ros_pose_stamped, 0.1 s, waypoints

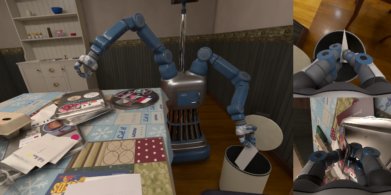R 353 -729 937, 24 -65 -72, -24 68 -69, 0, tips 0 -7 107, 15 12 107, -15 8 110. L 564 244 472, 57 16 -81, 26 -97 0, 0, tips 0 10 115, 15 -7 119, -15 -8 119. Camera 1192 -394 1092, -92 5 -38, 8 99 -6
right_pose: {position: {x: 0.3532, y: -0.7287, z: 0.9366}, orientation: {x: -0.159, y: 0.914, z: -0.368, w: 0.065}}
right_gripper: {position: 0.0000}
right_thumb: {thumb_x: 0.0000, thumb_y: -0.0074, thumb_z: 0.1068}
right_index: {index_x: 0.0151, index_y: 0.0118, index_z: 0.1067}
right_middle: {middle_x: -0.0151, middle_y: 0.0080, middle_z: 0.1095}
left_pose: {position: {x: 0.5635, y: 0.2444, z: 0.4719}, orientation: {x: -0.943, y: -0.125, z: -0.306, w: 0.042}}
left_gripper: {position: 0.0000}
left_thumb: {thumb_x: 0.0000, thumb_y: 0.0104, thumb_z: 0.1149}
left_index: {index_x: 0.0154, index_y: -0.0071, index_z: 0.1192}
left_middle: {middle_x: -0.0151, middle_y: -0.0076, middle_z: 0.1195}

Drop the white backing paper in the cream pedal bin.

right_pose: {position: {x: 0.3508, y: -0.7206, z: 0.9250}, orientation: {x: -0.159, y: 0.914, z: -0.368, w: 0.065}}
right_thumb: {thumb_x: 0.0000, thumb_y: -0.0009, thumb_z: 0.1009}
right_index: {index_x: 0.0161, index_y: 0.0047, index_z: 0.1006}
right_middle: {middle_x: -0.0141, middle_y: -0.0029, middle_z: 0.0997}
left_pose: {position: {x: 0.5637, y: 0.2447, z: 0.4715}, orientation: {x: -0.942, y: -0.120, z: -0.310, w: 0.042}}
left_gripper: {position: 0.0005}
left_thumb: {thumb_x: 0.0000, thumb_y: 0.0114, thumb_z: 0.1148}
left_index: {index_x: 0.0154, index_y: -0.0092, index_z: 0.1183}
left_middle: {middle_x: -0.0150, middle_y: -0.0096, middle_z: 0.1185}
